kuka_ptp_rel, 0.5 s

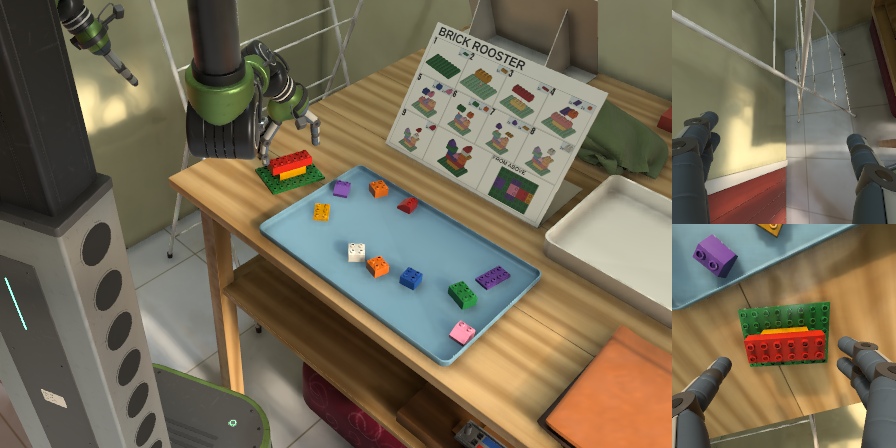R joints -20 -4 86 -40 -62 -107, 469 -150 75, 5 0 -100, -77 64 -4, 109, tips 0 -64 145, 12 62 147, -12 62 146. L joints 18 -12 110 29 -92 27, 487 281 193, 66 10 -74, -42 -78 -47, 126, tips 0 75 145, 12 -74 147, -12 -74 147. Torso joints 816. Base. Camera -657 -661 951, 71 25 -66, 36 -93 4

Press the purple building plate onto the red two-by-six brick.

R: GRIP(126.1)
R: SET_thumb({thumb_x 0.0, thumb_y -10.0, thumb_z 0.0})
R: SET_index({index_x 0.0, index_y 11.4, index_z 0.1})
R: SET_middle({middle_x 0.0, middle_y 10.4, middle_z 0.3})
